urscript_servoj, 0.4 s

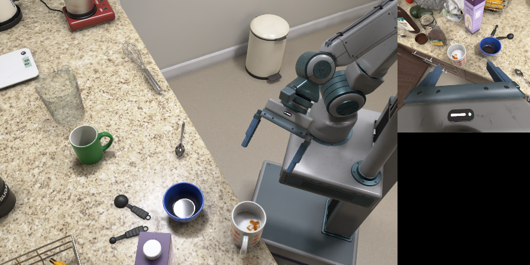R joints -22 -23 30 134 52 31 125, 222 371 200, 22 69 -69, 95 -30 0, 110. Torso joints 454. Camera 212 889 921, 20 -58 -79, -94 -33 0
servoj([-0.3883, -0.4034, 0.5258, 2.3315, 0.9108, 0.5329, 2.1807])
rq_move(0)
set_torso([0.454])

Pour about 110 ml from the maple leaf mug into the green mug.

servoj([-0.4031, -0.2353, 0.7293, 2.3647, 0.9668, 0.2485, 2.2196])
